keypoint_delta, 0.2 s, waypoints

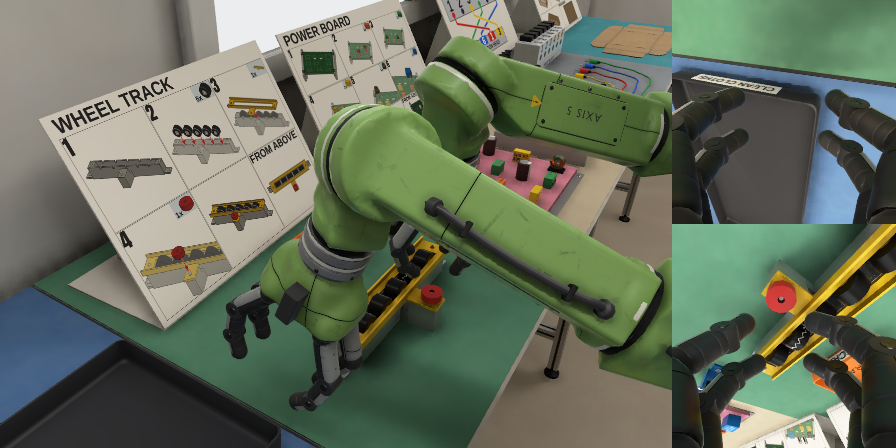R 117 429 619, -2 96 26, -100 1 -8, 36, tips 18 -29 147, 18 23 146, -18 23 146, -18 -23 146. L -56 422 429, -34 93 14, 77 36 -52, 59, tips 18 38 147, 18 -37 147, -18 -37 147, -18 37 147. Base. Camera 528, 0 52 85, 100 0 0

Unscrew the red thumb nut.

R502500501488501499506500500t500503500i500500500m500500500r500500500 L501500501503501497496498502t500500500i500499500m500499500r500501500 B500500500
